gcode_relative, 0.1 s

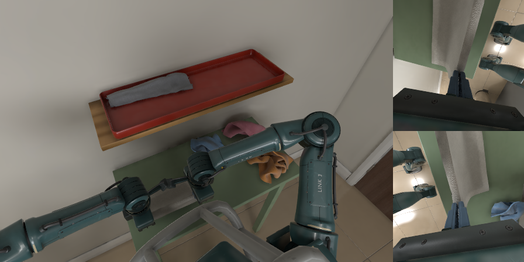R 373 -103 128, 14 0 -99, 99 1 14, 4. L 375 74 130, 14 0 -99, -99 0 -14, 4. Base. Camera 53 44 836, 60 -29 -75, -44 -90 -1

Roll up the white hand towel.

T1 G91 G1 X-2.8 Y0.1 Z13.9 A-0.1 B-0.4 C0.0 S4.1
T2 G91 G1 X-3.4 Y-0.2 Z14.0 A-0.1 B-0.6 C0.0 S3.9
